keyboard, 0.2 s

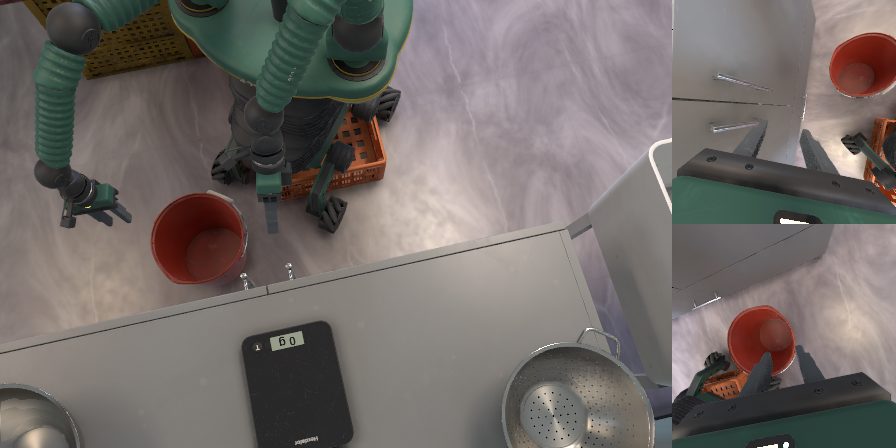R -572 1352 407, 16 98 -11, -98 14 -13, 40. L -148 1136 346, -3 88 -47, -10 46 88, 56. Camera 1857, -1 96 28, 100 1 0

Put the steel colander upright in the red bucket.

R> d1 r19 L> r19
